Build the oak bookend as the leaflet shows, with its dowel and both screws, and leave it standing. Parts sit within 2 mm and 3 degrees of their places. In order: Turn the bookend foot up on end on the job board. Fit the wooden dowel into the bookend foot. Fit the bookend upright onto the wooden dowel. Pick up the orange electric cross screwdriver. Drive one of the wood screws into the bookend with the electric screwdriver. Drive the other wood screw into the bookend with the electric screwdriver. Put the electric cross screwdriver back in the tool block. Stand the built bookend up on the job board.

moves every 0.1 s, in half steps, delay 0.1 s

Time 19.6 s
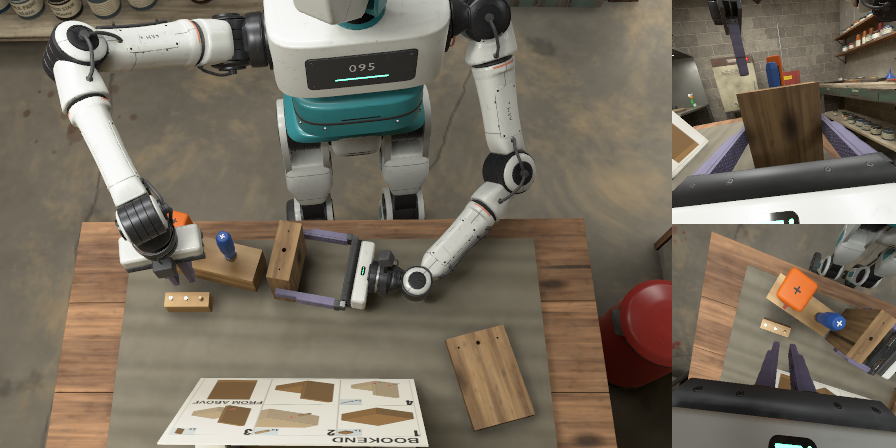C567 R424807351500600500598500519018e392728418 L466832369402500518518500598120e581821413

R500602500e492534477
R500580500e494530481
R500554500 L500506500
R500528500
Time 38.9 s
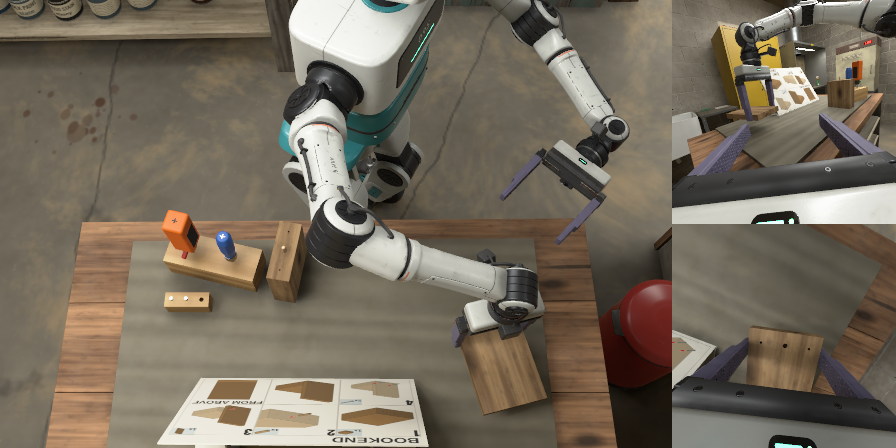C567 R567831333500600500597500524120e497738347 L590825387430500429429500570128e602815502

R534422565e518466523
R534424565e521466524
R533428562e520478517
R527444548e516488513
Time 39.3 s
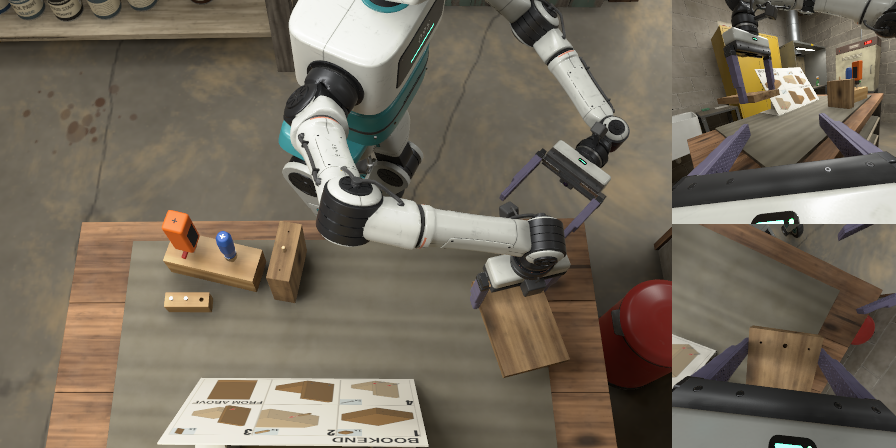C567 R574814347500600500597500524120e501730352 L590825387430500429429500570128e602815501

R519462532e514490512
R510478516
R503492506
hold
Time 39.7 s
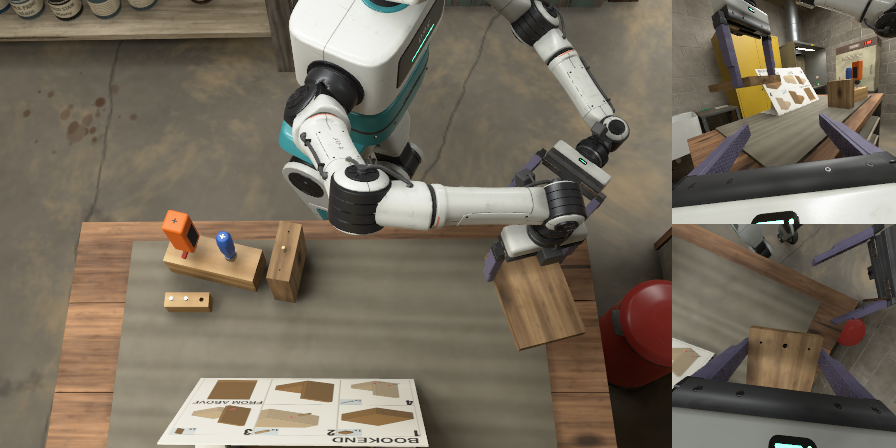C567 R579805355500600501597500524120e504728354 L590825387430500429429500570128e602815502

hold
B500500499
B500500494
B500500485
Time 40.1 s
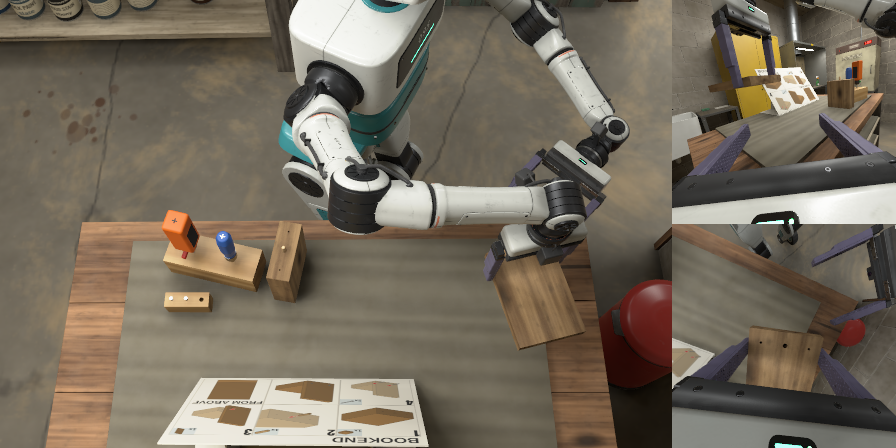C567 R578805355500600501597500523120e504728354 L589825387430500429429500570128e602815501

R499498497498500499500 B500500474
L498500499 B500500464
R496496498 B500500454
L498500499 B500500445
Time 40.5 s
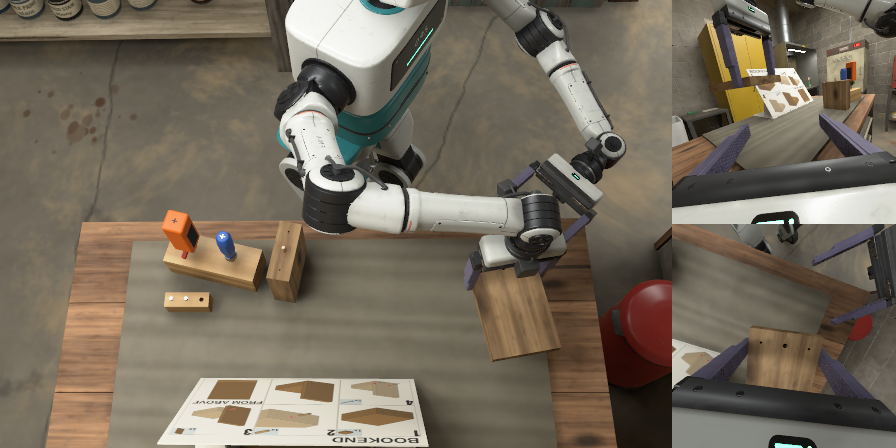C567 R567805349500600500599500515120e495728354 L581825380424500435435500576128e604815494

R498498499 B500500438
L498500499 B500500432
B500500428
B500500424
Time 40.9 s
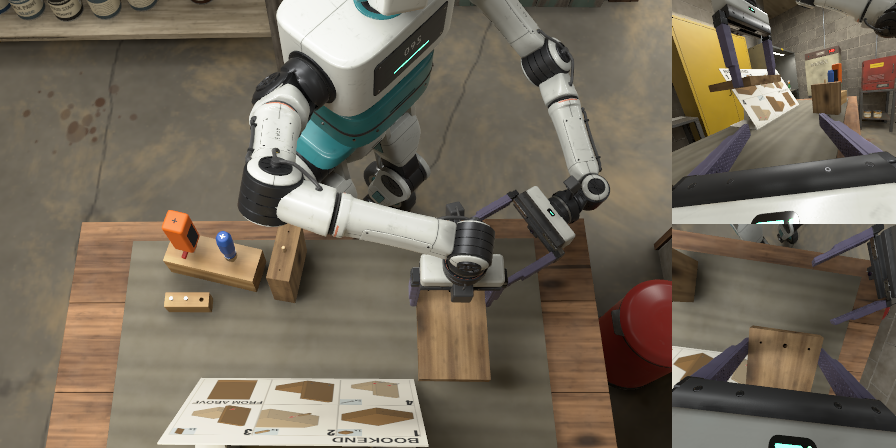C567 R541805339500600500600500495120e472728358 L561825366412500452452500588128e606815475

B500500422
R498498500 L498498500 B500500422
B500500424
B500500427
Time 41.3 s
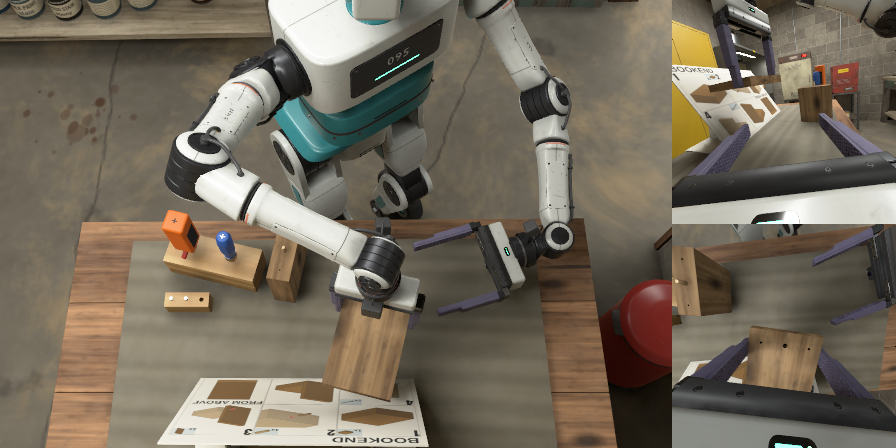C567 R507806333500600500596500471120e445728368 L533825355403500474474500597128e602815450

B500500431
B500500436
R502496500 L502500502 B500500443
B500500452
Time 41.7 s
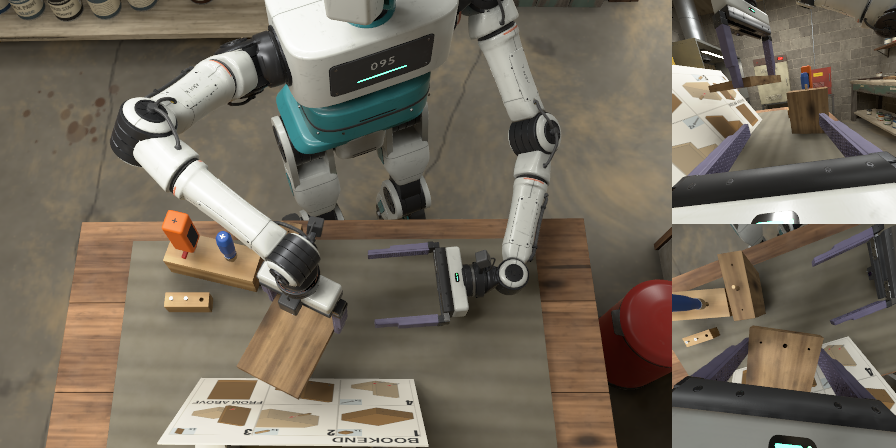C567 R478806336501600500588500452120e424728383 L507825352400500495495500600128e595815430

B500500461
R503498501 L502500499 B500500471
L502500499 B500500482
R502498499 B500500492
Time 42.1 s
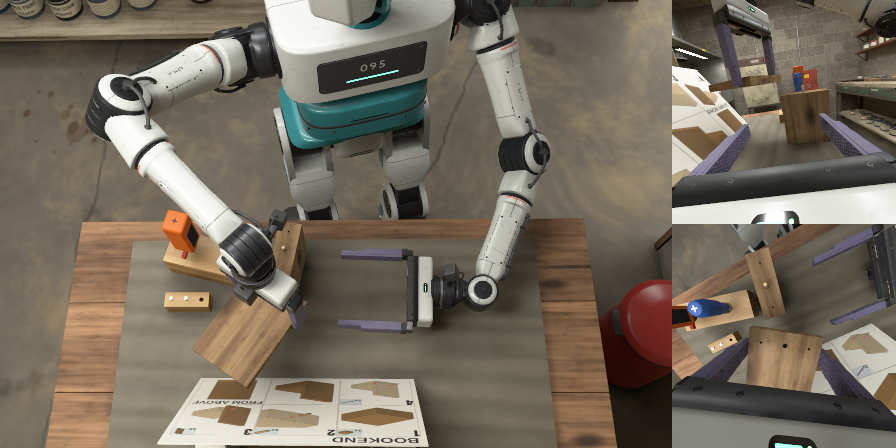C567 R463805339501600500582500443120e413728394 L494825352400500505505500600128e589815419

R504498499 L504500500
hold
hold
hold
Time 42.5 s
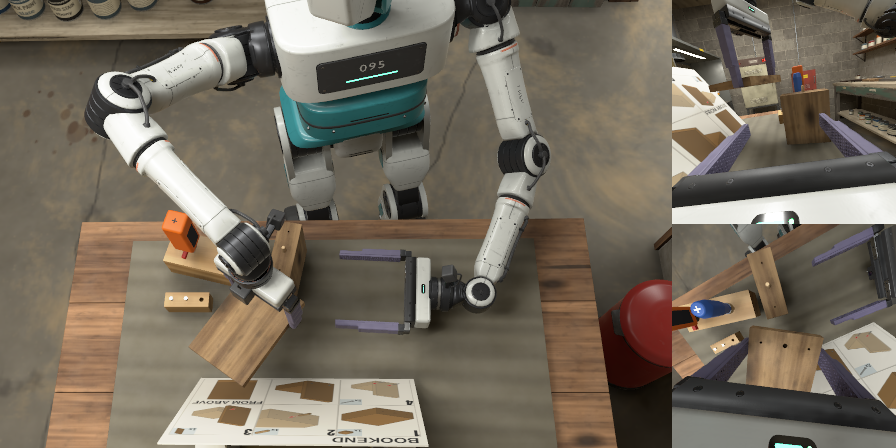C567 R462805339500600500582500442120e412728395 L494825352400500506506500600128e588815418

R501494502498484501500 L498488505484502502460
R504490505498464501500 L497474510465502503460
R505488507500450500500 L496458517446504504460
R503486507501440502500 L493446520427506505470
